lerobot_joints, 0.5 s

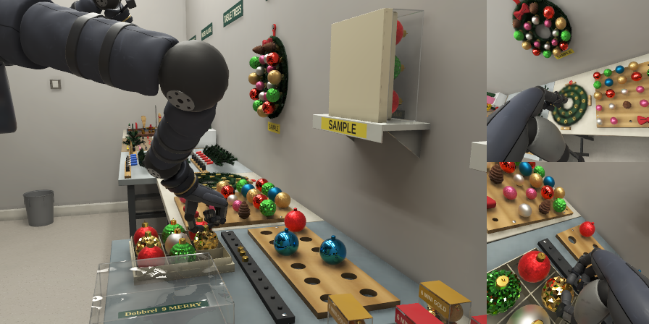R joints 66 59 -112 118 7 -57 104, 464 -233 47, 9 7 -99, 99 -9 8, 3, tips 18 33 107, 18 58 108, 7 44 68, -10 41 60, -22 40 55. L joints 91 42 -64 107 66 -97 57, 559 170 427, 0 0 -100, -100 0 0, 96, tips 15 12 123, 21 -106 124, 4 -106 125, -13 -107 122, -28 -104 102. Torso joints 764. Base. Camera -111 -965 377, 68 72 -18, 73 -69 0
{"right_j1.pos": 66.5, "right_j2.pos": 58.6, "right_j3.pos": -111.8, "right_j4.pos": 118.0, "right_j5.pos": 7.0, "right_j6.pos": -56.7, "right_j7.pos": 104.0, "right_grip.pos": 3, "right_thumb_x.pos": 18.2, "right_thumb_y.pos": 33.1, "right_thumb_z.pos": 106.7, "right_index_x.pos": 18.3, "right_index_y.pos": 57.8, "right_index_z.pos": 108.1, "right_middle_x.pos": 6.8, "right_middle_y.pos": 43.7, "right_middle_z.pos": 68.4, "right_ring_x.pos": -9.9, "right_ring_y.pos": 41.2, "right_ring_z.pos": 60.4, "right_little_x.pos": -21.7, "right_little_y.pos": 40.4, "right_little_z.pos": 55.3, "left_j1.pos": 91.5, "left_j2.pos": 42.2, "left_j3.pos": -64.2, "left_j4.pos": 106.6, "left_j5.pos": 65.6, "left_j6.pos": -97.2, "left_j7.pos": 56.9, "left_grip.pos": 100, "left_thumb_x.pos": 15.1, "left_thumb_y.pos": 12.0, "left_thumb_z.pos": 123.1, "left_index_x.pos": 21.1, "left_index_y.pos": -105.7, "left_index_z.pos": 124.2, "left_middle_x.pos": 4.0, "left_middle_y.pos": -106.2, "left_middle_z.pos": 125.3, "left_ring_x.pos": -12.5, "left_ring_y.pos": -106.9, "left_ring_z.pos": 121.5, "left_little_x.pos": -28.1, "left_little_y.pos": -104.4, "left_little_z.pos": 102.2, "t1.pos": 764.1, "forward.pos": 0.0, "left.pos": 0.0, "turn_left.pos": 0.0}

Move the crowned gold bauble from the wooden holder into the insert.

{"right_j1.pos": 66.5, "right_j2.pos": 58.6, "right_j3.pos": -111.8, "right_j4.pos": 118.0, "right_j5.pos": 7.0, "right_j6.pos": -56.7, "right_j7.pos": 104.0, "right_grip.pos": 8, "right_thumb_x.pos": 18.2, "right_thumb_y.pos": 28.7, "right_thumb_z.pos": 107.9, "right_index_x.pos": 18.2, "right_index_y.pos": 61.4, "right_index_z.pos": 108.5, "right_middle_x.pos": 6.7, "right_middle_y.pos": 43.7, "right_middle_z.pos": 68.3, "right_ring_x.pos": -10.0, "right_ring_y.pos": 41.3, "right_ring_z.pos": 60.1, "right_little_x.pos": -21.4, "right_little_y.pos": 40.4, "right_little_z.pos": 55.3, "left_j1.pos": 91.5, "left_j2.pos": 42.2, "left_j3.pos": -64.2, "left_j4.pos": 106.6, "left_j5.pos": 65.6, "left_j6.pos": -97.2, "left_j7.pos": 56.9, "left_grip.pos": 100, "left_thumb_x.pos": 15.1, "left_thumb_y.pos": 12.0, "left_thumb_z.pos": 123.1, "left_index_x.pos": 21.1, "left_index_y.pos": -105.7, "left_index_z.pos": 124.2, "left_middle_x.pos": 4.0, "left_middle_y.pos": -106.2, "left_middle_z.pos": 125.3, "left_ring_x.pos": -12.5, "left_ring_y.pos": -106.9, "left_ring_z.pos": 121.5, "left_little_x.pos": -28.1, "left_little_y.pos": -104.4, "left_little_z.pos": 102.2, "t1.pos": 764.1, "forward.pos": 0.0, "left.pos": 0.0, "turn_left.pos": 0.0}
